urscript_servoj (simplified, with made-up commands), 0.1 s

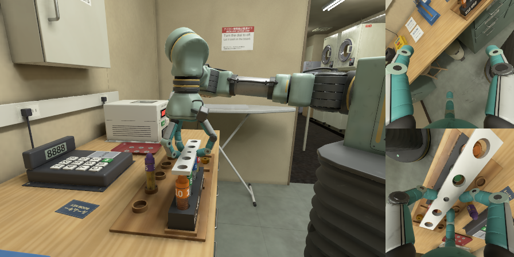R joints 94 57 -77 111 -131 131 -137, 448 -302 130, 2 -1 -100, 82 -57 2, 41, tips 0 -33 133, 22 15 132, -21 14 132. L joints 75 58 -25 140 -114 108 -95, 379 179 265, 48 -55 -68, -78 -62 -4, 142, tips 0 82 147, 71 -41 147, -71 -41 147. Torso joints 267. Base. Camera 646 121 308, -44 -86 -23, -89 46 0
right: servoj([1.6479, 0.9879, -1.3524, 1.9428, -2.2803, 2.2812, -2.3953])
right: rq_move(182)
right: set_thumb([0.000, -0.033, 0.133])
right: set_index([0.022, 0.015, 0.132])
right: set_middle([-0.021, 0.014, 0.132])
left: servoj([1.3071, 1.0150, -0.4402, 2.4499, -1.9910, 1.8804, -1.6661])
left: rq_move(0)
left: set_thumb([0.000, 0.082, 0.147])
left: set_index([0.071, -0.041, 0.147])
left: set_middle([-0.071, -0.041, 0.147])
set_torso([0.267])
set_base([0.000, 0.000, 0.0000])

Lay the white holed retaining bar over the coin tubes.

right: servoj([1.6108, 0.9944, -1.3491, 1.9550, -2.2867, 2.2482, -2.3738])
right: rq_move(208)
right: set_thumb([0.000, -0.025, 0.130])
right: set_index([0.023, 0.010, 0.131])
right: set_middle([-0.022, 0.009, 0.131])
set_base([0.000, 0.000, 0.0002])
